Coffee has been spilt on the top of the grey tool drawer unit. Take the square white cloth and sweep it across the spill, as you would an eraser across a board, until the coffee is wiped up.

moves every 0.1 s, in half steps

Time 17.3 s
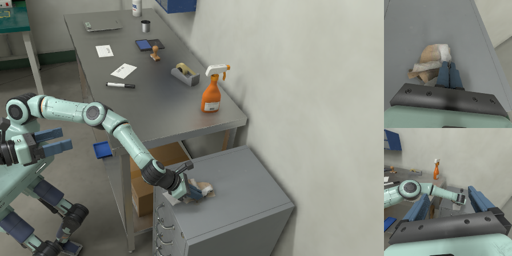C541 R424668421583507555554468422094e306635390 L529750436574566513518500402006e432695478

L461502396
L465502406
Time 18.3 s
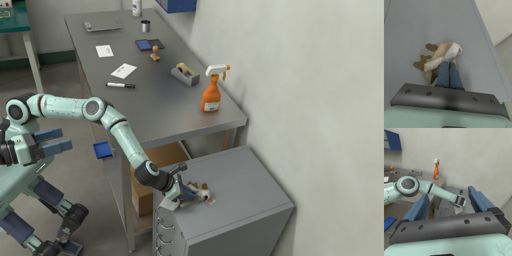C541 R424668421583507555554468422094e306635390 L525750439574566513517500401006e432689484

L511504620
L511504608
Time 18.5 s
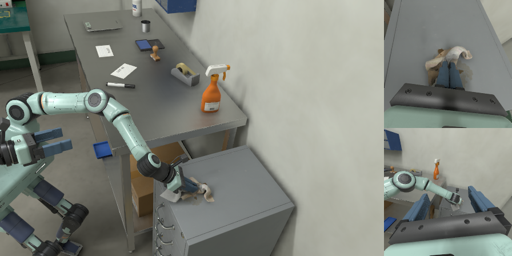C541 R424668421583507555554468422094e306635390 L525750449574566513517500401006e432686491

L505504570
L494504518
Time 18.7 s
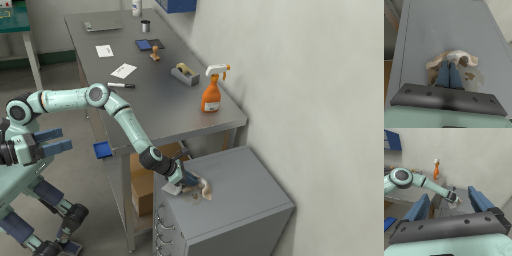C541 R424668421583507555554468422094e306635390 L526750456574566513517500401006e432683496

L480504464
L469504426
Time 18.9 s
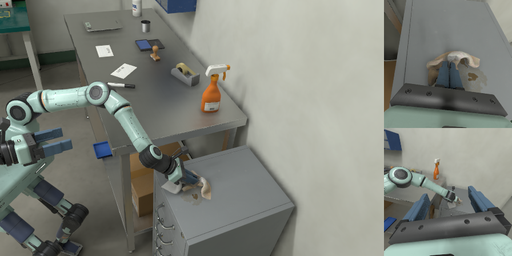C541 R424668421583507555554468422094e306635390 L525750456574566513518500402006e432683496

L461502398
L459502386
